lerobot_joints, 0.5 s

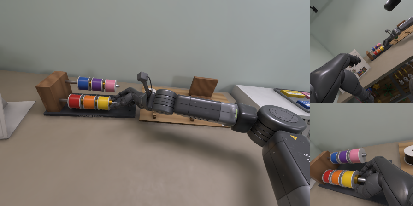R joints 108 49 -94 103 46 -30 120, 675 -88 847, 25 82 -51, 96 -29 -1, 16, tips 15 24 124, 15 66 126, 7 44 67, -10 42 59, -21 41 54. L joints 149 108 -37 128 136 -97 22, 200 330 1066, 45 -21 -87, -79 37 -50, 96, tips 15 12 123, 21 -106 124, 4 -106 125, -13 -107 122, -28 -104 102. Torso joints 98. Base. Head -24 20. Camera 240 -37 1172, 71 -39 -59, -39 -91 13
{"right_j1.pos": 108.4, "right_j2.pos": 49.0, "right_j3.pos": -93.5, "right_j4.pos": 102.8, "right_j5.pos": 45.9, "right_j6.pos": -29.7, "right_j7.pos": 119.6, "right_grip.pos": 17, "right_thumb_x.pos": 15.0, "right_thumb_y.pos": 23.7, "right_thumb_z.pos": 124.4, "right_index_x.pos": 15.2, "right_index_y.pos": 66.3, "right_index_z.pos": 126.2, "right_middle_x.pos": 6.8, "right_middle_y.pos": 43.7, "right_middle_z.pos": 66.6, "right_ring_x.pos": -9.6, "right_ring_y.pos": 42.2, "right_ring_z.pos": 59.4, "right_little_x.pos": -21.1, "right_little_y.pos": 40.6, "right_little_z.pos": 53.9, "left_j1.pos": 149.4, "left_j2.pos": 108.3, "left_j3.pos": -37.1, "left_j4.pos": 128.1, "left_j5.pos": 136.0, "left_j6.pos": -97.0, "left_j7.pos": 21.7, "left_grip.pos": 100, "left_thumb_x.pos": 15.1, "left_thumb_y.pos": 12.0, "left_thumb_z.pos": 123.1, "left_index_x.pos": 21.1, "left_index_y.pos": -105.7, "left_index_z.pos": 124.2, "left_middle_x.pos": 4.0, "left_middle_y.pos": -106.2, "left_middle_z.pos": 125.3, "left_ring_x.pos": -12.5, "left_ring_y.pos": -106.9, "left_ring_z.pos": 121.5, "left_little_x.pos": -28.1, "left_little_y.pos": -104.4, "left_little_z.pos": 102.2, "t1.pos": 97.5, "forward.pos": 0.0, "left.pos": 0.0, "turn_left.pos": 0.0, "pan.pos": -24.1, "tilt.pos": 19.7}

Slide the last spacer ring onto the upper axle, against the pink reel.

{"right_j1.pos": 109.8, "right_j2.pos": 51.5, "right_j3.pos": -95.0, "right_j4.pos": 104.5, "right_j5.pos": 45.4, "right_j6.pos": -28.8, "right_j7.pos": 120.8, "right_grip.pos": 41, "right_thumb_x.pos": 14.9, "right_thumb_y.pos": 6.9, "right_thumb_z.pos": 124.4, "right_index_x.pos": 15.2, "right_index_y.pos": 84.5, "right_index_z.pos": 125.2, "right_middle_x.pos": 6.8, "right_middle_y.pos": 43.7, "right_middle_z.pos": 70.9, "right_ring_x.pos": -9.6, "right_ring_y.pos": 40.7, "right_ring_z.pos": 63.2, "right_little_x.pos": -21.1, "right_little_y.pos": 40.6, "right_little_z.pos": 56.4, "left_j1.pos": 149.3, "left_j2.pos": 108.1, "left_j3.pos": -36.8, "left_j4.pos": 128.0, "left_j5.pos": 136.0, "left_j6.pos": -97.1, "left_j7.pos": 21.9, "left_grip.pos": 100, "left_thumb_x.pos": 15.1, "left_thumb_y.pos": 12.0, "left_thumb_z.pos": 123.1, "left_index_x.pos": 21.1, "left_index_y.pos": -105.7, "left_index_z.pos": 124.2, "left_middle_x.pos": 4.0, "left_middle_y.pos": -106.2, "left_middle_z.pos": 125.3, "left_ring_x.pos": -12.5, "left_ring_y.pos": -106.9, "left_ring_z.pos": 121.5, "left_little_x.pos": -28.1, "left_little_y.pos": -104.4, "left_little_z.pos": 102.2, "t1.pos": 97.0, "forward.pos": 0.1, "left.pos": 0.0, "turn_left.pos": 0.0, "pan.pos": -24.1, "tilt.pos": 19.7}
